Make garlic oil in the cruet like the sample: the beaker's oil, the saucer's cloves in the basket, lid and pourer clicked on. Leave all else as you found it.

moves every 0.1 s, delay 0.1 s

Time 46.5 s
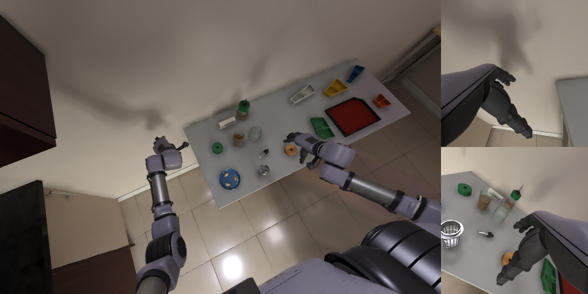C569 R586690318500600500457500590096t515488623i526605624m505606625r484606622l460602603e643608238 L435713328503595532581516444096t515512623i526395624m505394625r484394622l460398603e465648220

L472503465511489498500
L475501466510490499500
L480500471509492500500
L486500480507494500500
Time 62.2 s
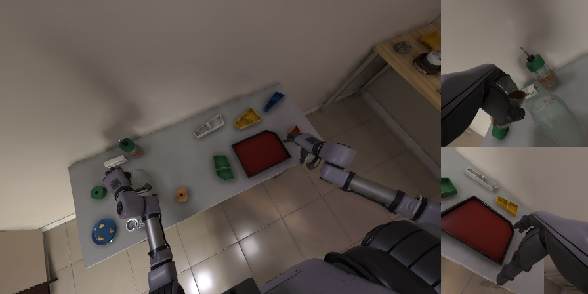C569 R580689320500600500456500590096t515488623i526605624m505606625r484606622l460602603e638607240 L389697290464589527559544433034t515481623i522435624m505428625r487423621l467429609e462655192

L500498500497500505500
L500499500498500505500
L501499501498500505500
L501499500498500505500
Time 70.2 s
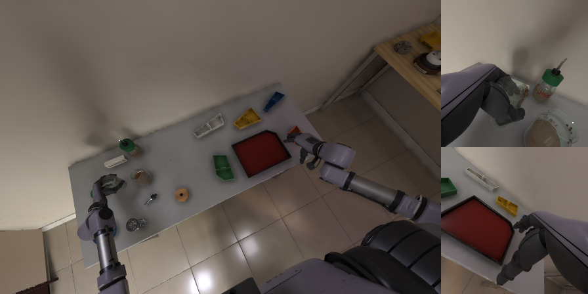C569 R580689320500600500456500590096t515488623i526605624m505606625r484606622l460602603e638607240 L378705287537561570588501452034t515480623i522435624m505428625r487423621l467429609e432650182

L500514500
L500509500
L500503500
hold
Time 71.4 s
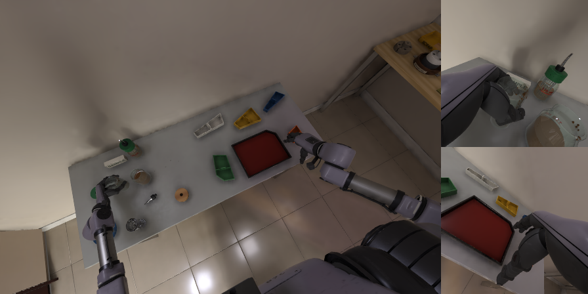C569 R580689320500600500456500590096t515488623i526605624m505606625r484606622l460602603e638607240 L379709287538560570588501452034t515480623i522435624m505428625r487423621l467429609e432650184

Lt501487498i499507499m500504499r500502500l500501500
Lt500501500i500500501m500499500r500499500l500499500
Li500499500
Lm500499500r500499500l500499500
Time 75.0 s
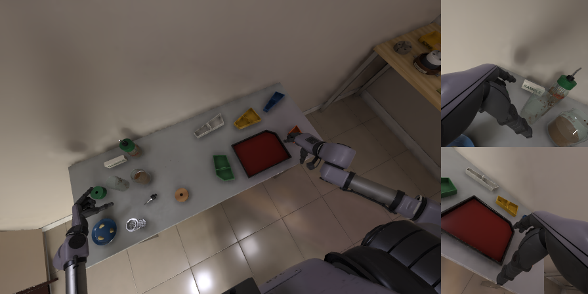C569 R580689320500600500456500590096t515488623i526605624m505606625r484606622l460602603e638607240 L367700266538560570588501452070t515512623i526397625m505457577r489460567l473463562e420642163

Lr500500499l500499497
Lt500498500i500501500
L501500497496499498500t500495501i500504500
L501500494492498496500t500492501i499507500
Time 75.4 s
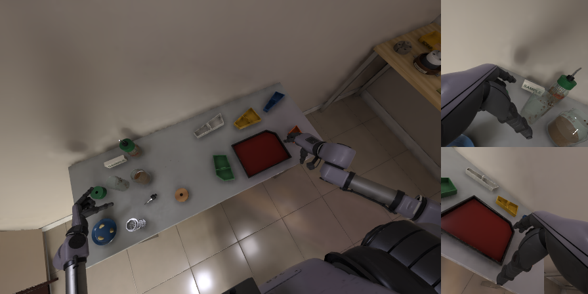C569 R580689320500600500456500590096t515488623i526605624m505606625r484606622l460602603e638607240 L367700265538561569588499452067t515511623i525401626m505457575r489460566l473462559e421642163

L502500491488497495500t500490501i499507499
L501500489485496494500t500489501i499506499
L502501486484494494500t500491500i500506498
L502501485484492494500t500494497i500508493
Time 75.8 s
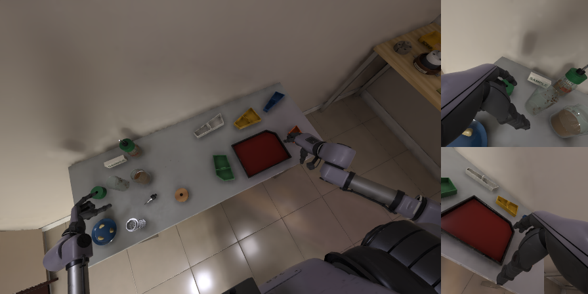C569 R580689320500600500456500590096t515488623i526605624m505606625r484606622l460602603e638607240 L368700260540571558590482460050t515498625i524409626m505457575r489460566l473462559e422642161

L503501485484490495500t500493493i499510489
L503501486485489496500t500492488i499510486
L503502485485488497500t500490486i499509490
L503502484486487498500t500490490i499509495
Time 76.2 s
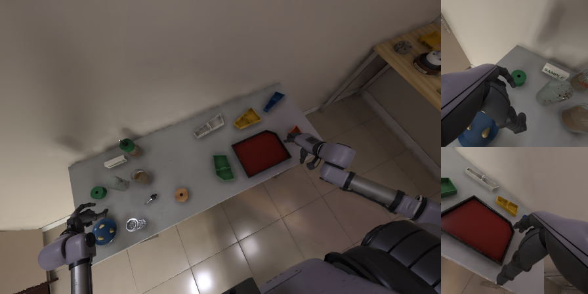C569 R580689320500600500456500590096t515488623i526605624m505606625r484606622l460602603e638607240 L369701253537580547593469480033t515488614i524423611m505457575r489460566l473462559e424643160

L504502483487486499500t500490494i499510498
L505503482487485500500t500490498i499505499
L505504482487485500500t500494499i499505499
L505504483488485500500i500503500
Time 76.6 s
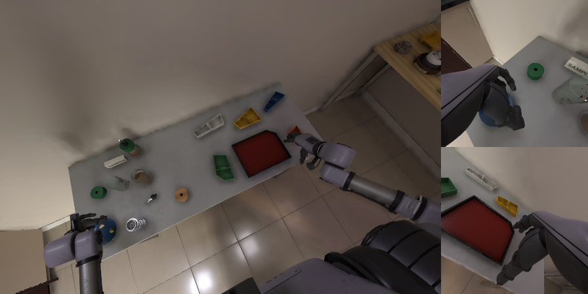C569 R580689320500600500456500590096t515488623i526605624m505606625r484606622l460602603e638607240 L371703245528588539594467508017t515476608i523431609m505457575r489460566l473462559e429645161

L504505482489485500500
L505506481490485500500t500499500
L505508482489484500500t500498500
L505510484489484500500t500500499i500502499m500500499
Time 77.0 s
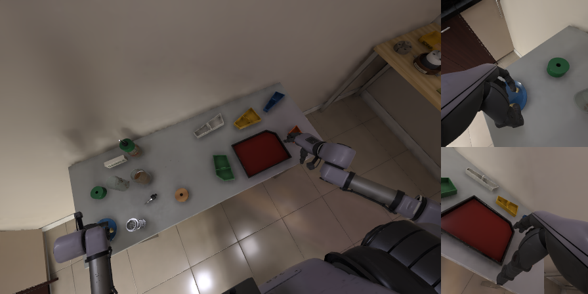C569 R580689320500600500456500590096t515488623i526605624m505606625r484606622l460602603e638607240 L373705237520593530589470534014t516475608i523434609m505457575r489460566l473462559e434648164

L504511487489485499500t500501500i500500501
L503511489489485498500t500501500i500501500
L502510492488485498500t500496500i500503499m500500499r500500499l500500499
L502509496488486498500t500498501i500499500m500500501r500500499l500500501
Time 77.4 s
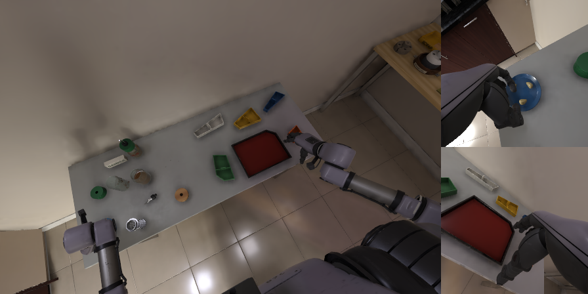C569 R580689320500600500456500590096t515488623i526605624m505606625r484606622l460602603e638607240 L374710231517597519578476558014t516475608i522435609m505457574r489460566l473462559e437651173

L501507499490488499500t500499500r500500499l500500501
L500504500492491500500r500500501
Lr500500501
L500501500l500500499
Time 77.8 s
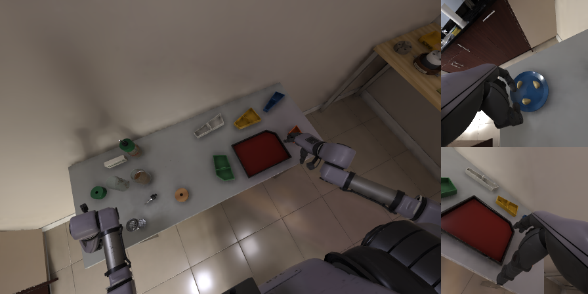C569 R580689320500600500456500590096t515488623i526605624m505606625r484606622l460602603e638607240 L374712231516598510569482570013t515473608i523434610m505457575r489460566l473462560e437651181

hold
hold
L500504500500503500500
L500509500500507499500
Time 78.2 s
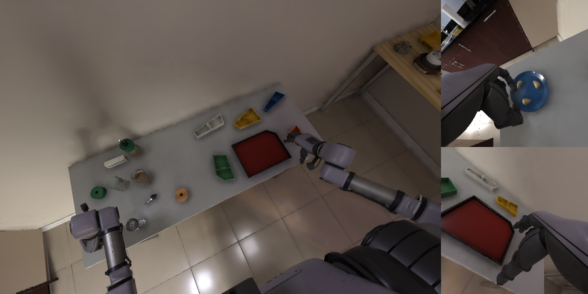C569 R580689320500600500456500590096t515488623i526605624m505606625r484606622l460602603e638607240 L374713231516598509570482569013t515474608i523434610m505457575r489460566l473462559e438652181

L499513500500510499500
L499514501500511500500
L499514501500509500500
L500513501501506500500
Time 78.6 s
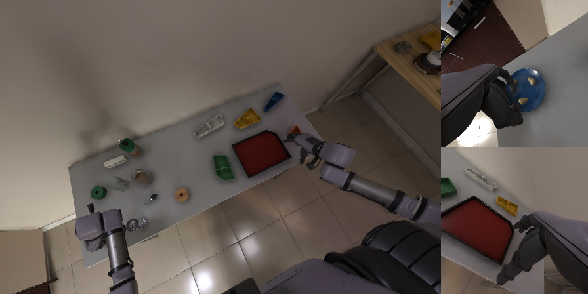C569 R580689320500600500456500590096t515488623i526605624m505606625r484606622l460602603e638607240 L374719231518598507579482558013t515474608i523434610m505457575r489460566l473462559e439652181

L500513500
L501513500t500498500i500502500
L500510500500500500500t500495500i500505500
L499507501
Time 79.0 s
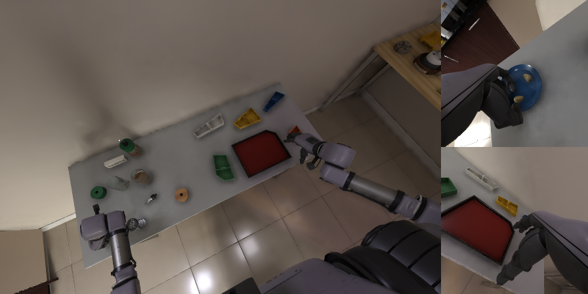C569 R580689320500600500456500590096t515488623i526605624m505606625r484606622l460602603e638607240 L374724231518598507581481556011t516472608i522435610m505457575r489460566l473462559e439652182

L499505500i500505500
L500505500i500505500
Lt500499500i500504500
Lt500498500i500504500
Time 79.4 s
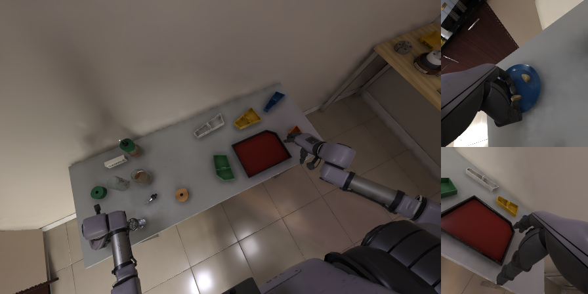C569 R583687317500600500458500591096t515488623i526605624m505606625r484606622l460602603e639605236 L374723232518598506582482554004t516468608i522442609m505457575r489460566l473462559e439650183

Lt500497500i500504500
Lt500501500i500500501
Lt501498499i500501499m500500498r500500498l500500499
Lt501497498i500502498m500500497r500500497l500500497
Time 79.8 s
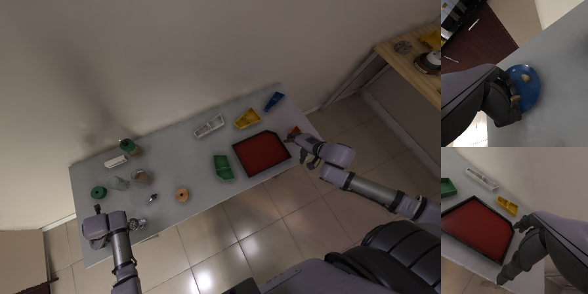C569 R583687317500600500458500591096t515488623i526605624m505606625r484606622l460602603e639605236 L374723232518598506582482554003t515468608i522443609m505457574r489460566l473462559e439650183

Lt501495499i500504499
Lt500496499m500500497r500500497
L503503499m500500497r500500497l500500498
Lm500500497l500500498
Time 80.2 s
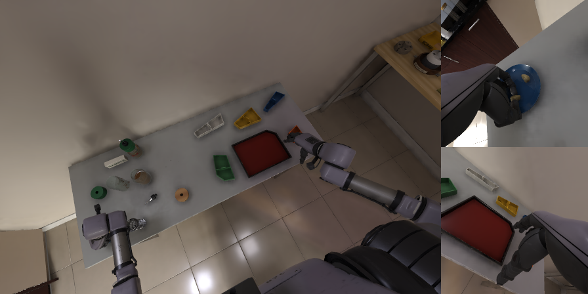C569 R580689320500600500456500590096t515488623i526605624m505606625r484606622l460602603e638607240 L373725231517598507581482556002t515467608i522444609m505457570r489460562l473462556e439652183

Li500504498m500500497r500500497l500500498
L503501500m500500497l500499498
L503497500
L502492499m500500497r500499498
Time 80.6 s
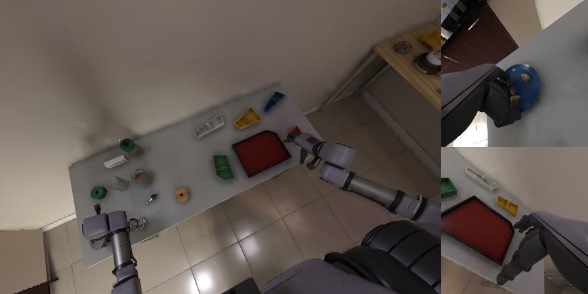C569 R580689320500600500456500590096t515488623i526605624m505606625r484606622l460602603e638607240 L374725231518598507581481556002t515467608i522444609m505457567r489460559l473462554e439652183

L500487499t501498500i500503499m500499498l500499499
L501480500500504501500m500499500r500499500l500499500
L504474502500509502500m500500502l500500501
L507471503500514502500r500500502
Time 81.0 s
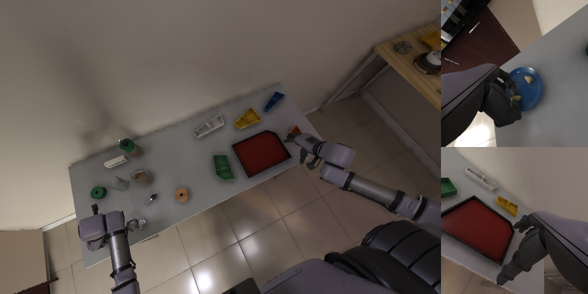C569 R580689320500600500456500590096t515488623i526605624m505606625r484606622l460602603e638607240 L375716231517598506584483551002t515467608i522444610m505456566r488459559l473461553e440652178

L509471503501516503500m500500502
L512471504501517504500
L516472504501518504500i500503498
L519476505501518503500t501497499m500500499
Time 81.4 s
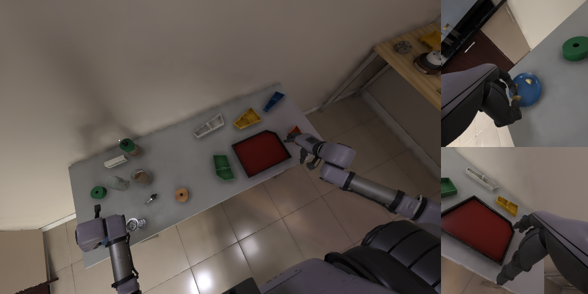C569 R580689320500600500456500590096t515488623i526605624m505606625r484606622l460602603e638607240 L380704233513599503595487528002t515467608i522444610m505456568r488459560l473461554e445652171

L521478505501518503500t501495499i500505497r500499499l500500499
L524480506501518504500m500500498r500499498l500499499
L528483506501518504500t500496499
L530488506501517503500m500500498l500499499
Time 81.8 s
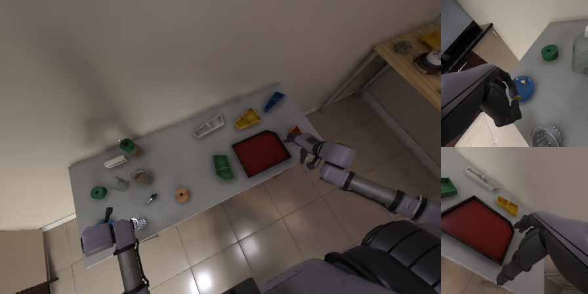C569 R580689320500600500456500590096t515488623i526605624m505606625r484606622l460602603e638607240 L389695235507600501600493502002t515467609i522444610m505456566r488458558l472461553e456653167

L531492506501518503500
L530499506501517504500
L529504505500517504500
L522509503500513503500
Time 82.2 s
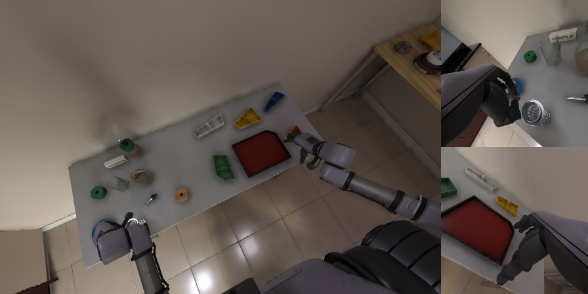C569 R580689320500600500456500590096t515488623i526605624m505606625r484606622l460602603e638607240 L402694238502600500597498476002t515466609i522444610m505456565r488458558l472460553e472652165

L512509502500509502500
L505506500500505501500t501498499i500504498m500500501
Lm500500502r500500501l500501501
Lr500501502l500501502
